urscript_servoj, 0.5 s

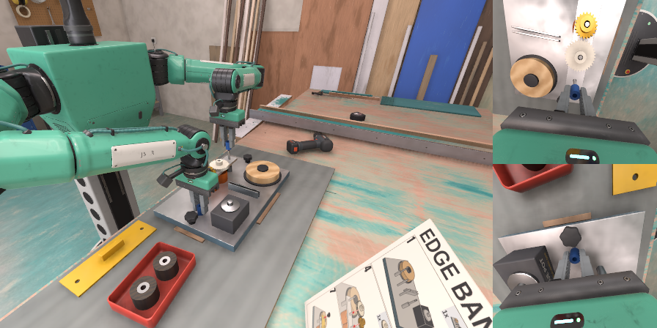R joints 92 30 -106 108 87 -76 -11, 522 -88 860, 0 0 -100, -100 0 0, 19. L joints 80 41 -78 121 -93 99 -11, 474 145 953, 0 0 -100, -100 0 0, 19. Torso joints 596. Base. Camera 891 -487 1317, -41 75 -51, 88 48 -1
servoj([1.6056, 0.5274, -1.8428, 1.8914, 1.5121, -1.3192, -0.1980]) # right
rq_move(211) # right
servoj([1.4040, 0.7210, -1.3573, 2.1160, -1.6288, 1.7237, -0.1984]) # left
rq_move(211) # left
set_torso([0.596])
set_base([0.000, 0.000, 0.0000])

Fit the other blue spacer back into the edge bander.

servoj([1.6043, 0.5279, -1.8436, 1.8921, 1.5105, -1.3181, -0.1975]) # right
rq_move(255) # right
servoj([1.3757, 0.7222, -1.3759, 2.1144, -1.6658, 1.7023, -0.2041]) # left
rq_move(255) # left
set_base([0.000, 0.000, -0.0001])
